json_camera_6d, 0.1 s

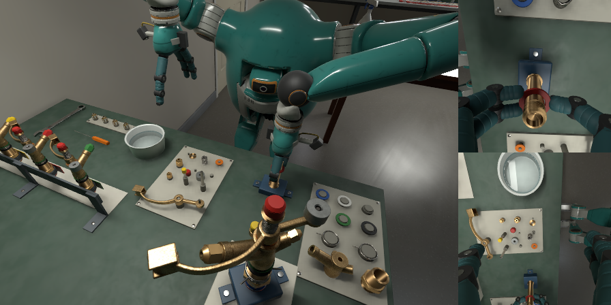R -137 -175 603, -1 72 69, 38 -64 67, 126, tips 0 -75 146, 12 74 147, -12 74 147. L 127 48 617, -1 73 68, -38 63 -68, 27, tips 0 24 129, 12 -20 130, -12 -20 130. Base. Camera 537, 2 -73 -69
{"right": {"position": [-0.137, -0.175, 0.603], "rotation": [-0.926, -0.271, 0.264, 0.378, -0.639, 0.670], "gripper": 0.126, "thumb": [0.000, -0.075, 0.146], "index": [0.012, 0.074, 0.147], "middle": [-0.012, 0.074, 0.147]}, "left": {"position": [0.127, 0.048, 0.617], "rotation": [0.925, 0.269, -0.268, -0.380, 0.627, -0.681], "gripper": 0.027, "thumb": [0.000, 0.024, 0.129], "index": [0.012, -0.020, 0.130], "middle": [-0.012, -0.020, 0.130]}, "base": [0.000, 0.000, 0.000]}

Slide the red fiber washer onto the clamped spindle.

{"right": {"position": [-0.137, -0.174, 0.603], "rotation": [-0.926, -0.271, 0.264, 0.378, -0.639, 0.669], "gripper": 0.126, "thumb": [0.000, -0.075, 0.146], "index": [0.012, 0.074, 0.147], "middle": [-0.012, 0.074, 0.147]}, "left": {"position": [0.127, 0.072, 0.640], "rotation": [0.925, 0.269, -0.267, -0.379, 0.627, -0.680], "gripper": 0.013, "thumb": [0.000, 0.019, 0.128], "index": [0.012, -0.015, 0.129], "middle": [-0.012, -0.016, 0.129]}, "base": [0.000, 0.000, 0.000]}
